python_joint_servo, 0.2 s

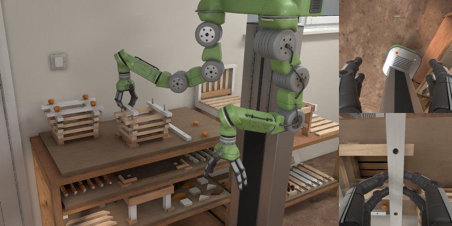R joints 45 -8 63 61 107 161 62, 368 -499 220, -4 1 -100, 100 2 -4, 22, tips 18 -18 146, 18 20 146, -18 20 146, -18 -18 145. L joints -2 -37 20 125 128 138 -120, 265 190 110, 0 0 -100, 34 -94 0, 126, tips 18 74 147, 18 -74 147, -18 -74 147, -18 74 147. Torso joints 802. Base. Camera 1031 1077 770, -48 -82 -33, -86 50 1
right.servo_j([0.791, -0.147, 1.099, 1.062, 1.868, 2.805, 1.077])
right.gripper.move(0.022)
right.move_thumb(0.018, -0.018, 0.146)
right.move_index(0.018, 0.020, 0.146)
right.move_middle(-0.018, 0.020, 0.146)
right.move_ring(-0.018, -0.018, 0.145)
left.servo_j([-0.037, -0.651, 0.348, 2.182, 2.232, 2.400, -2.092])
left.gripper.move(0.126)
left.move_thumb(0.018, 0.074, 0.147)
left.move_index(0.018, -0.074, 0.147)
left.move_middle(-0.018, -0.074, 0.147)
left.move_ring(-0.018, 0.074, 0.147)
torso.move(0.802)
base.move(0.000, 0.000, 0.000)

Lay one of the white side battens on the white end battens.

right.servo_j([0.792, -0.138, 1.045, 1.092, 1.914, 2.754, 1.123])
right.gripper.move(0.007)
right.move_thumb(0.018, 0.002, 0.137)
right.move_index(0.018, -0.008, 0.133)
right.move_middle(-0.018, -0.009, 0.133)
right.move_ring(-0.018, 0.008, 0.133)
left.servo_j([-0.037, -0.650, 0.345, 2.181, 2.234, 2.396, -2.088])
